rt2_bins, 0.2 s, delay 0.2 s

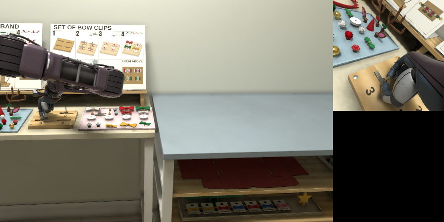R 397 22 24, -16 11 -98, 59 81 0, 6, tips 15 26 90, 15 53 92, 6 36 62, -8 34 55, -18 33 50. Base. Camera -618 -817 578, 88 28 -38, 31 -95 3

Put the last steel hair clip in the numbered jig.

0 140 112 134 124 126 109 235 128 128 128 128 128 128 128 128 128 128 128 128 128 128 128 128 128 128
